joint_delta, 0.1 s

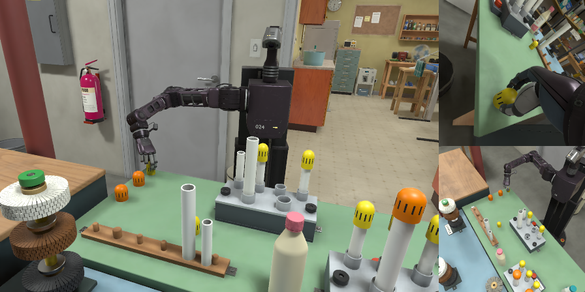R joints 101 124 -109 106 115 -63 -65, 231 -468 927, 0 0 -100, 79 61 0, 32, tips 13 15 105, 20 60 105, 5 59 106, -9 34 55, -18 33 50. Torso joints 674. Base. Camera 1281 -122 1451, -93 -6 -37, -8 100 3

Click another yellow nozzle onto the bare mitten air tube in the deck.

R477499566551496483569483t501519496i500492499m500495498r500500498l501500498 B500500500
